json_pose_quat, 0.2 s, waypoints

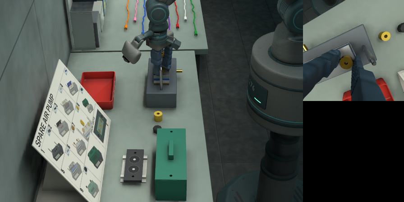R 510 -102 131, -1 0 -100, 87 49 -1, 29. Camera 965 1348 1146, -22 -77 -60, -95 30 -2
{"arm": {"position": [0.510, -0.102, 0.131], "rotation": [0.002, -0.505, -0.863, 0.003], "gripper": 0.029}}

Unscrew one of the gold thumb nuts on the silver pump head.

{"arm": {"position": [0.512, -0.109, 0.131], "rotation": [-0.001, -0.718, -0.696, 0.002]}}
